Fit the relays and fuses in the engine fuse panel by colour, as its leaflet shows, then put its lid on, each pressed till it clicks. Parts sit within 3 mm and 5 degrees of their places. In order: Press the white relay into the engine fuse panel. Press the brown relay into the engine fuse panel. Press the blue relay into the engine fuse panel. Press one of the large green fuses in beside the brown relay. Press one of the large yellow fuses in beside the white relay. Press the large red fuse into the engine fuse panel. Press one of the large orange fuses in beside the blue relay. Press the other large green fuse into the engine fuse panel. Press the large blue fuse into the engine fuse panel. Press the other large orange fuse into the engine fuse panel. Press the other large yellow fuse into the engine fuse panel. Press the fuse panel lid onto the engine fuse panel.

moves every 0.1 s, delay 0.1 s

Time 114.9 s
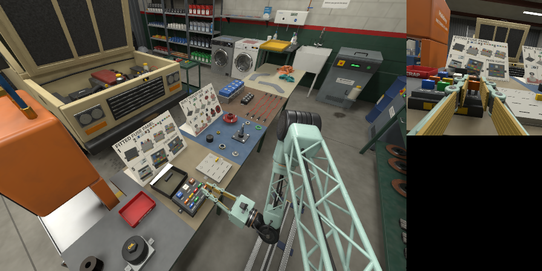C543 R505700364419500558558500581028e586594366

hold
R500503500
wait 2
R500501500
R500499500
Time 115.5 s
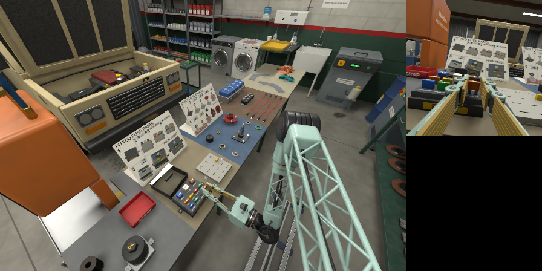C543 R505700364419499558558500581028e586596366

R501498500
R501499500
R501501500
R500503500
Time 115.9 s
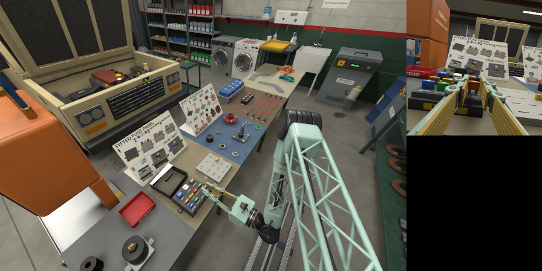C543 R506700364419501559559500581028e586594366

R500503500
hold
R500502500
hold
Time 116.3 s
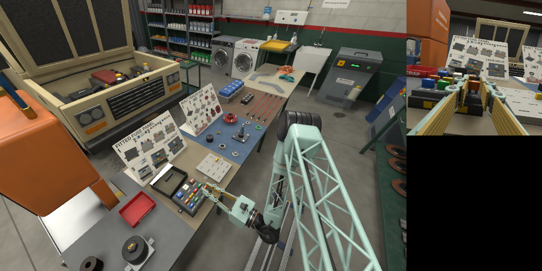C543 R506701364419500558558500581028e586595366

hold
hold
R500504500
R500507500
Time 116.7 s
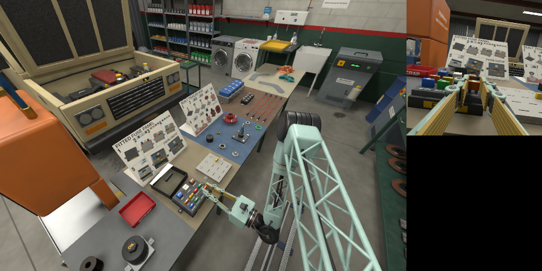C543 R506701364419500558558500581028e586595366

R500509500
R500509500
hold
hold
